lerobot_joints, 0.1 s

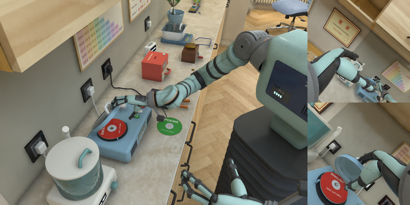R joints 13 38 -16 118 0 -87 88, 511 -358 184, 55 -33 -77, 66 -39 64, 72, tips 13 -3 104, 18 82 106, 4 81 105. L joints 39 55 -19 108 120 -40 63, 489 118 403, -16 -98 -6, -99 16 0, 81, tips 13 10 103, 18 -89 104, 3 -89 105. Torso joints 338. Camera 711 322 812, -34 -69 -64, -89 45 -1
{"right_j1.pos": 12.6, "right_j2.pos": 37.7, "right_j3.pos": -15.9, "right_j4.pos": 118.5, "right_j5.pos": -0.2, "right_j6.pos": -86.9, "right_j7.pos": 87.9, "right_grip.pos": 89, "right_thumb_x.pos": 13.0, "right_thumb_y.pos": -3.2, "right_thumb_z.pos": 104.4, "right_index_x.pos": 18.3, "right_index_y.pos": 81.6, "right_index_z.pos": 105.6, "right_middle_x.pos": 3.5, "right_middle_y.pos": 81.4, "right_middle_z.pos": 105.2, "left_j1.pos": 38.9, "left_j2.pos": 55.2, "left_j3.pos": -19.1, "left_j4.pos": 108.2, "left_j5.pos": 119.9, "left_j6.pos": -40.3, "left_j7.pos": 63.1, "left_grip.pos": 100, "left_thumb_x.pos": 12.7, "left_thumb_y.pos": 10.2, "left_thumb_z.pos": 103.3, "left_index_x.pos": 17.8, "left_index_y.pos": -89.0, "left_index_z.pos": 104.3, "left_middle_x.pos": 3.4, "left_middle_y.pos": -89.4, "left_middle_z.pos": 105.3, "t1.pos": 338.0}

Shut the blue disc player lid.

{"right_j1.pos": 8.7, "right_j2.pos": 35.7, "right_j3.pos": -20.9, "right_j4.pos": 118.2, "right_j5.pos": -10.0, "right_j6.pos": -85.1, "right_j7.pos": 93.2, "right_grip.pos": 90, "right_thumb_x.pos": 13.1, "right_thumb_y.pos": -3.4, "right_thumb_z.pos": 104.3, "right_index_x.pos": 18.5, "right_index_y.pos": 81.2, "right_index_z.pos": 105.5, "right_middle_x.pos": 3.5, "right_middle_y.pos": 81.4, "right_middle_z.pos": 105.2, "left_j1.pos": 38.8, "left_j2.pos": 55.1, "left_j3.pos": -19.1, "left_j4.pos": 108.1, "left_j5.pos": 119.9, "left_j6.pos": -40.3, "left_j7.pos": 63.0, "left_grip.pos": 100, "left_thumb_x.pos": 12.7, "left_thumb_y.pos": 10.2, "left_thumb_z.pos": 103.3, "left_index_x.pos": 17.8, "left_index_y.pos": -89.0, "left_index_z.pos": 104.3, "left_middle_x.pos": 3.4, "left_middle_y.pos": -89.4, "left_middle_z.pos": 105.3, "t1.pos": 338.7}
